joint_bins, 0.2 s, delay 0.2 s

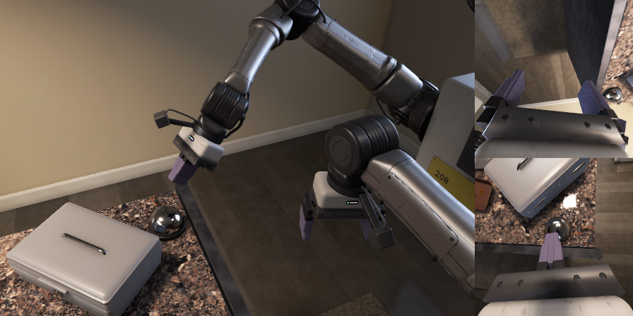R joints -48 142 41 100 -93 38 52, 642 -247 129, 63 11 -76, 18 -98 0, 0. L joints 105 21 -82 104 -74 97 -26, 446 17 161, 2 -4 -100, 93 -37 3, 94. Torso joints 229. Camera 769 344 633, -32 -73 -61, -92 40 0

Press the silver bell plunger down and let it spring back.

118 134 128 116 129 122 125 0 128 128 128 128 128 128 128 255 128
